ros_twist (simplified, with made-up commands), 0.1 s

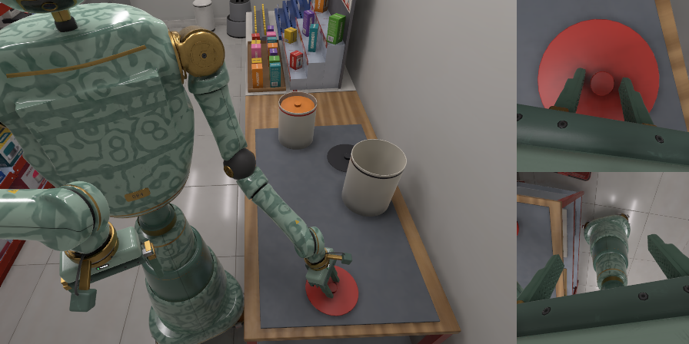R 409 -40 445, 0 0 -100, 0 -100 0, 110. L 432 439 31, 35 28 -89, 62 -79 0, 45. Base. Camera 735 101 982, -64 25 -72, 39 92 -4

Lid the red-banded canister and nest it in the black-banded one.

right_twist: {linear: {x: 0.000, y: 0.000, z: 0.000}, angular: {x: 0.00, y: 0.00, z: 0.00}}
right_gripper: {position: 0.110}
left_twist: {linear: {x: 0.004, y: 0.001, z: -0.005}, angular: {x: 0.00, y: 0.00, z: 0.00}}
left_gripper: {position: 0.005}
cmd_vel: {linear: {x: 0.000, y: 0.000}, angular: {z: 0.00}}
